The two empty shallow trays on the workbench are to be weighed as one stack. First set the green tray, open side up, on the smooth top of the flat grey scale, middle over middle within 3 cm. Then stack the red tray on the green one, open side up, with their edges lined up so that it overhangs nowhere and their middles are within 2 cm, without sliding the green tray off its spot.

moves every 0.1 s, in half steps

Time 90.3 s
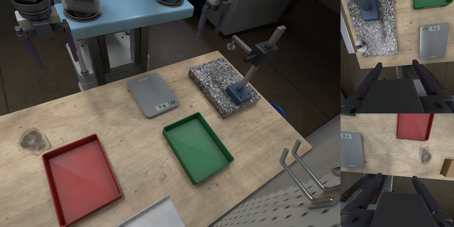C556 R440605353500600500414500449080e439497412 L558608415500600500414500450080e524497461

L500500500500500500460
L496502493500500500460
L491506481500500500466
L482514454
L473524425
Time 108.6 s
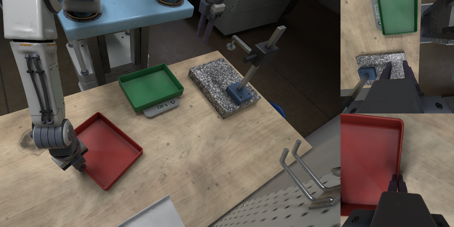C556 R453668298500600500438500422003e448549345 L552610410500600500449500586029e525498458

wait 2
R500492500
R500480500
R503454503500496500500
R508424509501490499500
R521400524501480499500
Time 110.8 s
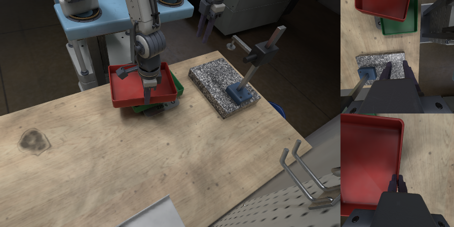C556 R505643356500600499528499404004e477517382 L552610410500600500449500586029e525498458

R584506596503456500500
R571510584503458500500
R555512566503466500500
R539512546501476499500
R524510527
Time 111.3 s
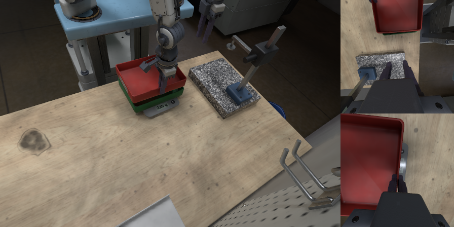C556 R517646370500600499550499413004e486518390 L552610410500600500449500586029e525498458

R512506513
hold
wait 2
R500498500501500501500
hold
hold
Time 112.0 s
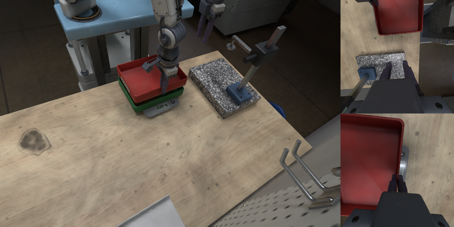C556 R518646371500600499551499414004e487519391 L552610410500600500449500586029e525498458

hold
R499510501
R500520503501498501500
R498528504
R500530503
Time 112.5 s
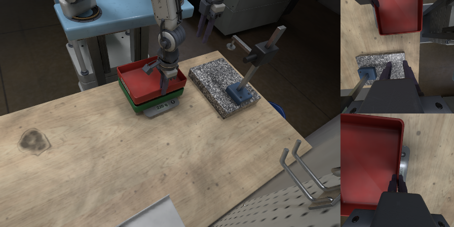C556 R518649371500600500552500414004e488521390 L552610410500600500449500586029e525498458

R499526501
R499520501
R500512500
hold
hold
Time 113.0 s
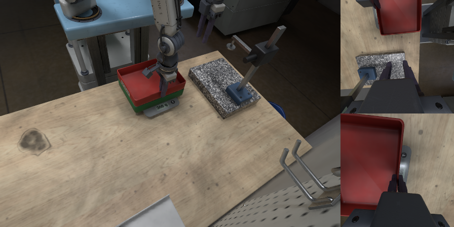C556 R518653371500600500552500415004e491523389 L552610410500600500449500586029e525498458

hold
R500500500500500500537
hold
hold
hold
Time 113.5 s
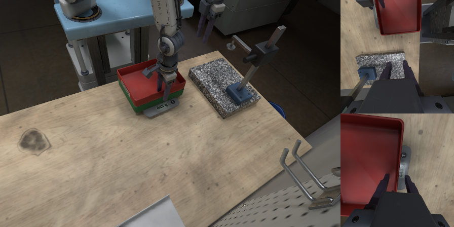C556 R518653371500600500552500415041e491523389 L552610410500600500449500586029e525498458

hold
hold
R500498500
R500486500
R500470500
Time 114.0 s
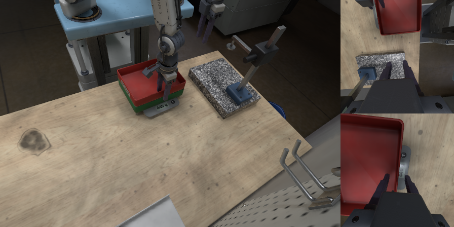C556 R518652371500600500552500415041e490523389 L552610410500600500449500586029e525498458

R500438500
R502410496
R509390483
R518386470
R525398459
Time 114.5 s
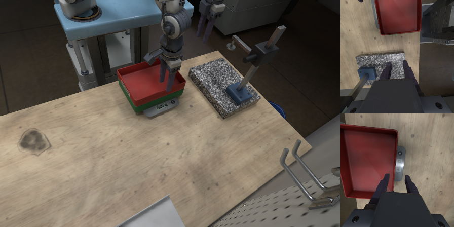C556 R520634368500600500552500414041e482514394 L552610410500600500449500586029e525498458

R528418453
R523442460
R517464468
R511480482
hold
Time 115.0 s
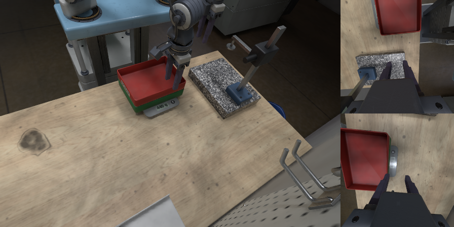C556 R524624362500600500552500414041e479512394 L552610410500600500449500586029e525498458

hold
hold
hold
hold
hold
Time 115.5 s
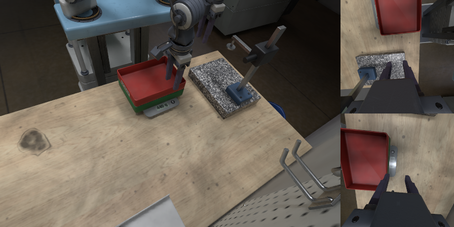C556 R524624362500600500552500414041e479512394 L552610410500600500449500586029e525498458

hold
hold
hold
hold
hold
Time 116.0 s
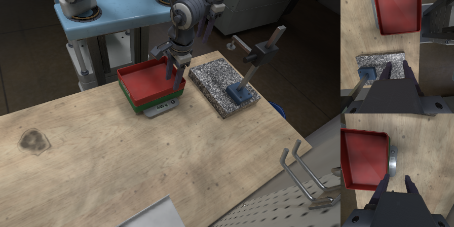C556 R524624362500600500552500414041e479512394 L552610410500600500449500586029e525498458

done
